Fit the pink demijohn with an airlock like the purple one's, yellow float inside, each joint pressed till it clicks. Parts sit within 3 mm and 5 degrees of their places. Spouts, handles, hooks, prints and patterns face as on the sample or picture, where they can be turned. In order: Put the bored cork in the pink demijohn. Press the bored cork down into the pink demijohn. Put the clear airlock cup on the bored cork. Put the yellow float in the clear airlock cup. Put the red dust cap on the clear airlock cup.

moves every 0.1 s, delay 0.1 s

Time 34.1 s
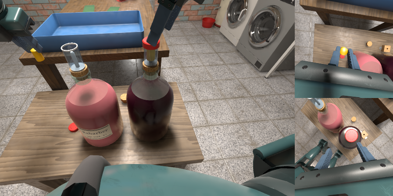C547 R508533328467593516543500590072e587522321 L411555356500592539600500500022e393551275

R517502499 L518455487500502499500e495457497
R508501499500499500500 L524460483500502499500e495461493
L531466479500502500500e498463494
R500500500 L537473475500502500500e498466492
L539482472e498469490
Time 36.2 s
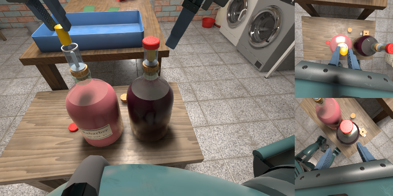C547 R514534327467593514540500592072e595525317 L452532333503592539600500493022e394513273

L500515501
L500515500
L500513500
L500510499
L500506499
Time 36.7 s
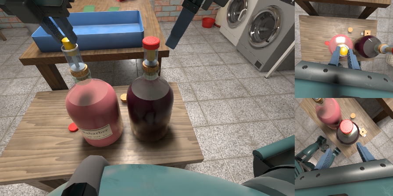C547 R514534327467593514540500592072e595525317 L452539333503592539600500492022e393517273

hold
hold
hold
L500499500500500500509
hold
L500500500
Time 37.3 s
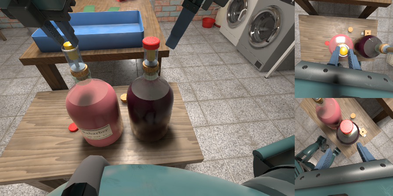C547 R514534327467593514540500592072e595525317 L452540333503592539600500492029e392518273

hold
L500497500
L500490499
L495484499500501500500
L487480499500503500500
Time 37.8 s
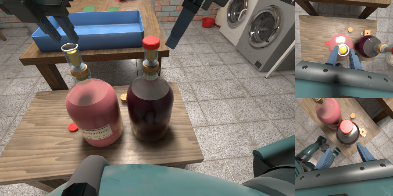C547 R514534327467593514540500592072e595525317 L452536333503592539600500492031e392517273

L474485501500506499500
L462496502500509499500
L453508503500511500537
L452516504501512500500
L458525503501512499500
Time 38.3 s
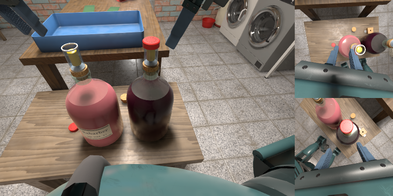C547 R514534327467593514540500592072e595525317 L431536334510592538597500475041e382522263

L463534502500512500500
L471542501500513500500
L479547500501513500500
L486550499501512500500
L492552498500512500500
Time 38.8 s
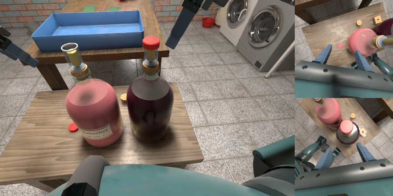C547 R514534327467593514540500592072e595525317 L417559335519592535588500453068e374536252

L497551498500512499500
L498552498501512499500
L498553498501512500500e498519492
L498553498500512500500e499517493
L498552498500512499500
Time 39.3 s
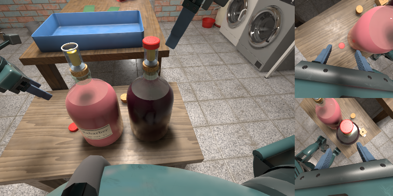C547 R514534327467593514540500592072e595524317 L415585334527591531576500435068e372546248

L497552498501513499500
L498553498501513500500
L500552499501512500500
L501551500500512500500
L502549500500511500500
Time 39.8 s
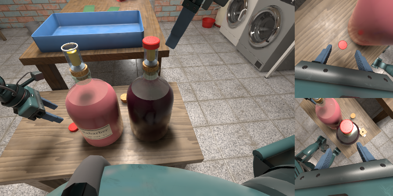C547 R514534327467593514540500592072e595524317 L414614334534591524559500419068e374557247

L503539501501509500500
L503526500501506500500
L502514500500503500500
L500505500500501500500
hold
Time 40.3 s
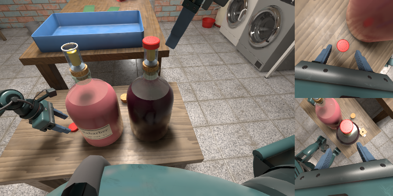C547 R514534327467593514540500592072e595525317 L416629334537591520549500413068e378565250

hold
hold
L502505502500500500496
L504510503
L506516505
L507518506
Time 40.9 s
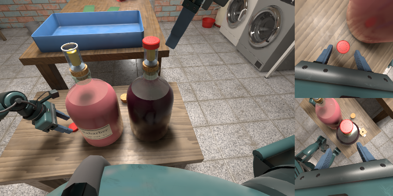C547 R514534327467593514540500592072e595525317 L417632335537591520548500413064e379566251

L506514504
L503508502500499500460
L501504501501499500460
L501502501500500500460
L500500500500500500460
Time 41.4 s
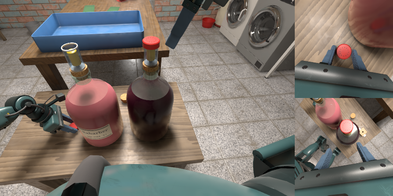C547 R514534327467593514540500592072e595525317 L419638336537591521549500413044e382569253

L500500500500500500490
L500500500500500500490
L500500500500500500490
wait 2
L500493500
L500484500
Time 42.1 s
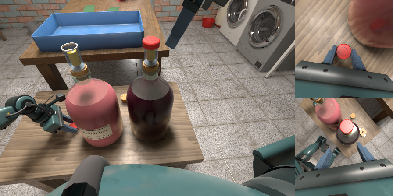C547 R514534327467593514540500592072e595524317 L419637336537591521549500413043e381569253

L500470501
L500459501
L500451500
L500448500
L500448500
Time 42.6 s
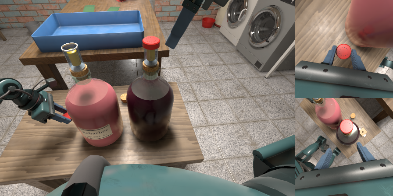C547 R514534327467593514540500592072e595525317 L419617336537591521549500413043e378562252

L500447501e494476502
L500447501
L500447501500498500500
L500447501500492500500
L500448502500486500500
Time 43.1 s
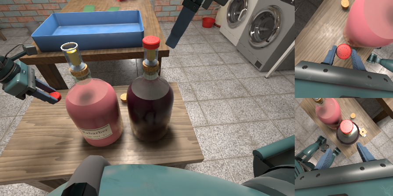C547 R514534327467593514540500592072e595524317 L419588337536591522552500414043e375549253

L499446502500483500500
L499447502499482500500
L498448502500482500500
L500447502500482500500
L505449500500483501500
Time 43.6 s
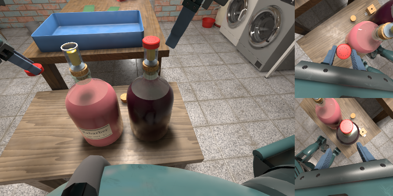C547 R514534327467593514540500592072e595524317 L418558337527590533577500436043e374537254

L512451496500483501500
L523458490500482500500
L533468486500482500500e509475508
L540479483499482500500e511475509
L544487480499483500500e514478512
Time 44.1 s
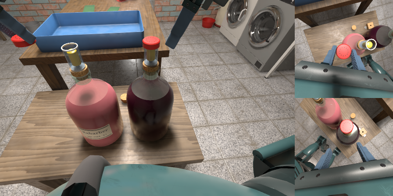C547 R514534327467593514540500592072e595525317 L430536332514590540594501465043e379524259

L543493480500484500500e516484515
L540497482500485500500e517486516
L529499487500488499500e514488512
L518500492499492499500
L508500496
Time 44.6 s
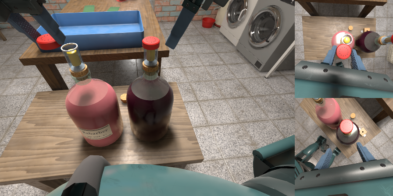C547 R514534327467593514540500592072e595525317 L450533323504590542600501490043e386515266

hold
L500500500
hold
L500501501501500500500
L500503506505500500500
L501505512510500499500
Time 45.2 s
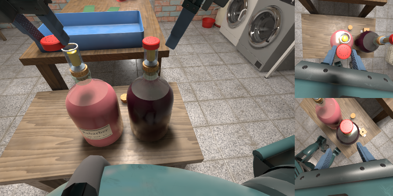C547 R514534327467593514540500592072e595525317 L451534322503591542600500492043e388514267

L501507515513500499500
L501508516514500499500
L501507515513500499500
L501507513512500499500
L501507508
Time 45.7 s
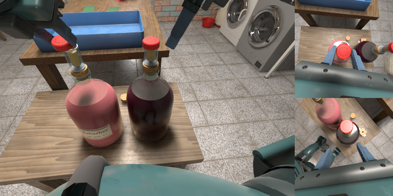C547 R514534327467593514540500592072e595525317 L452537330505579561600500492043e385519265

L500507504
L500505503
L500503503500500500500
L500502503
L500503503499500500500
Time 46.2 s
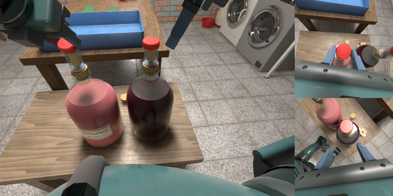C547 R514534327467593514540500592072e595525317 L452540333505575566600500492043e384521265

L500504504493500501500
L500504504485500501500
L500503502482500501500
L500502501483500502500
L500500500490500501500
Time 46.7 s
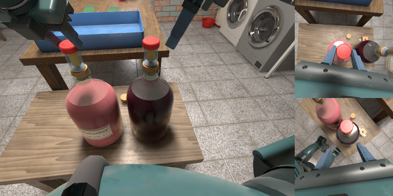C547 R514534327467593514540500592072e595525317 L452542334504586550600500492043e388520270

L500500500
L500500500499500500500
hold
hold
L500501501
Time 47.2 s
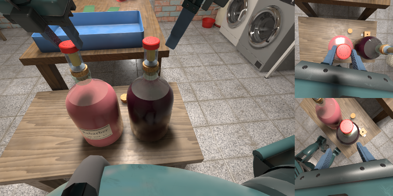C547 R514534327467593514540500592072e595525317 L452542334503591542600500492043e391518272

L500503501
L500505500
L500508500
L500509500
L500512500
L500514500
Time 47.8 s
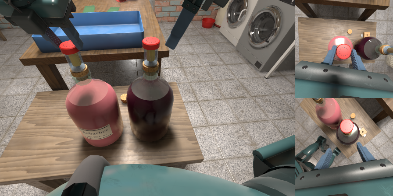C547 R514534327467593514540500592072e595525317 L452542334504590544600500492043e390519272

L500516500
L500518501
L500501501499500500500
L500501501498500500500
L500501501
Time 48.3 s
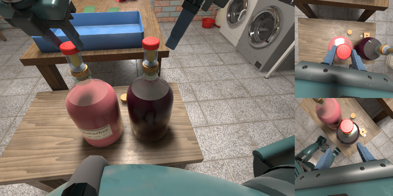C547 R514534327467593514540500592072e595525317 L452542334504590544600500492043e390519271

hold
hold
hold
L500500501499500501500
L500499501
hold
